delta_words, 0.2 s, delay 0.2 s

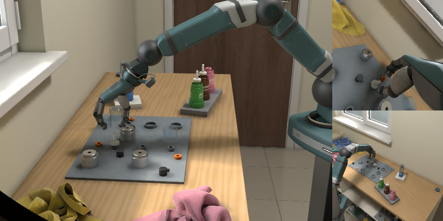R -159 523 1272, 0 100 0, -99 0 -14, 40, tips 15 19 124, 24 74 126, 6 74 126. Base. Camera 1411, 0 35 94, 100 1 0

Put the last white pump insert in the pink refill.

R down 11 near 3 tipaway 0 open 1t500500500i500500500m500500500 B500500500
